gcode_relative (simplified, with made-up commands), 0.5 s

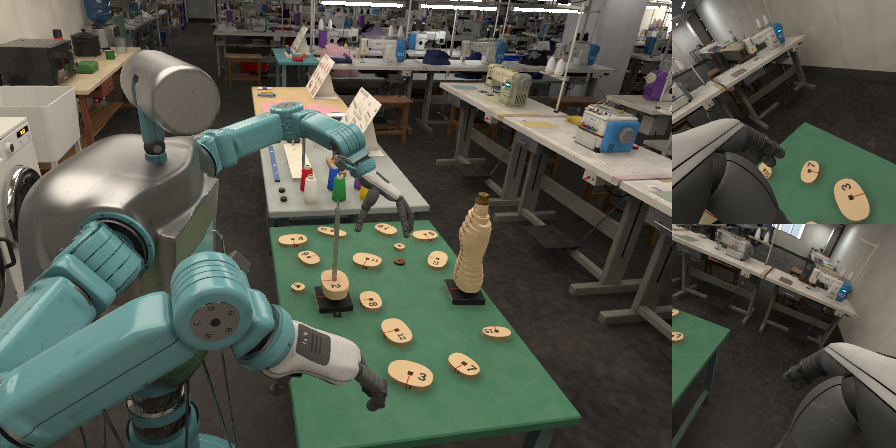R 418 -401 423, 0 31 -95, 100 0 0, 96, tips 15 -11 123, 21 103 125, 4 104 125. L 514 174 346, -3 -31 -95, -100 8 1, 96, tips 15 10 124, 21 -103 125, 4 -103 125. Base. Camera 433 -822 866, -3 89 -46, 100 5 4

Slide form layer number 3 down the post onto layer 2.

T2 G91 G1 X26.8 Y-35.7 Z-74.6 A0.1 B-0.2 C19.9 S96.0
